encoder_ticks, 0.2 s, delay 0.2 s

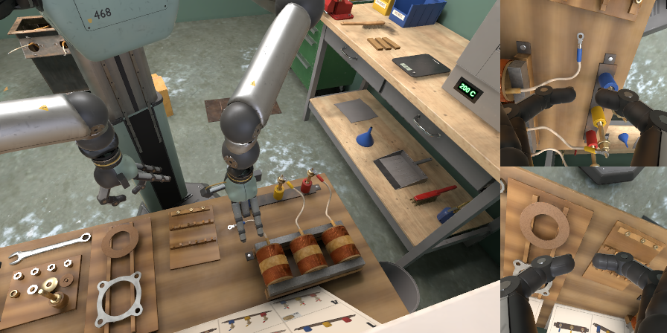R joints 78 47 -114 138 -73 -29 90, 282 -202 157, 0 0 -100, 3 100 0, 17, tips 0 -18 129, 23 101 131, 0 16 130, -23 103 129. L joints 83 5 -112 80 -70 1 142, 486 5 135, -8 4 -100, -91 40 9, 18, tips 0 21 129, 23 -102 130, 0 -15 130, -23 -102 130. Torso joints 895. Base. Camera 778 -255 762, -45 46 -77, 69 72 3
2939,2583,754,3618,1213,1715,3072,17,0,-18,129,23,101,131,0,16,130,-23,103,129,2996,2104,778,2955,1248,2058,3660,18,0,21,129,23,-102,130,0,-15,130,-23,-102,130,895,0,0,2048

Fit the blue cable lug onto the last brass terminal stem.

2938,2583,754,3617,1213,1715,3071,17,0,-18,129,23,103,129,0,16,131,-23,102,129,2986,2102,773,2947,1256,2050,3653,18,0,19,129,23,-102,130,0,-17,130,-23,-103,128,895,0,0,2048
